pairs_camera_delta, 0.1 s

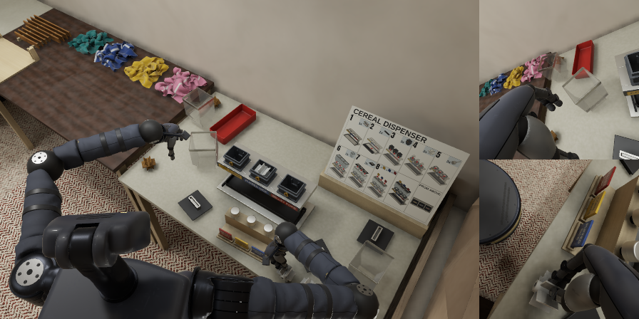R 152 381 1331, 43 78 46, -64 -10 76, 0, tips 15 39 124, 24 51 126, 6 52 125, -10 40 59, -21 39 53. L -233 -46 1368, 4 62 78, -15 78 -61, 77, tips 15 -1 124, 24 -92 126, 6 -93 126, -10 -40 66, -22 -39 59. Base. Camera 1337, -5 -62 -78

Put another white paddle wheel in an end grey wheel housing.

R: position x=-2 y=-14 z=-16 thumb thumb_x=+2 thumb_y=+17 thumb_z=-6 index index_x=-2 index_y=-9 index_z=-3 middle middle_x=+0 middle_y=-7 middle_z=-4 ring ring_x=+0 ring_y=+1 ring_z=-1 little little_x=+0 little_y=+1 little_z=-1 | L: position x=+0 y=+0 z=+0 thumb thumb_x=+0 thumb_y=+0 thumb_z=+0 index index_x=+0 index_y=+0 index_z=+0 middle middle_x=+0 middle_y=+0 middle_z=+0 ring ring_x=+0 ring_y=-1 ring_z=-1 little little_x=+0 little_y=+0 little_z=-1 | base forward=+0 left=+0 turn_left=+0.0
